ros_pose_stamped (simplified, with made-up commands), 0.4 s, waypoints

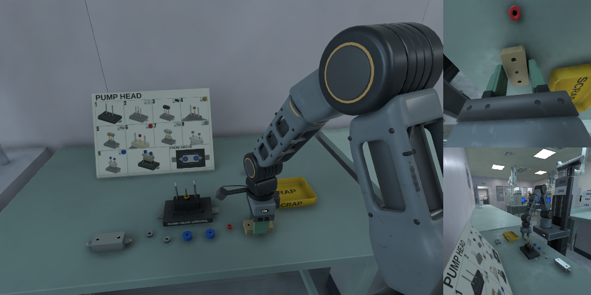R 412 140 25, 0 0 -100, 100 6 0, 42. Base. Camera -86 253 544, 87 -3 -49, -5 -100 -2
pose: {position: {x: 0.4121, y: 0.1400, z: 0.0249}, orientation: {x: 0.687, y: 0.726, z: 0.002, w: 0.000}}
gripper: {position: 0.0418}
base: {forward: 0.0000, left: 0.0000, turn_left: 0.000}

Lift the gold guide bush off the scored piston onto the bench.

pose: {position: {x: 0.4233, y: 0.1697, z: 0.0940}, orientation: {x: 0.687, y: 0.727, z: 0.003, w: 0.000}}
base: {forward: -0.0001, left: 0.0000, turn_left: 0.000}
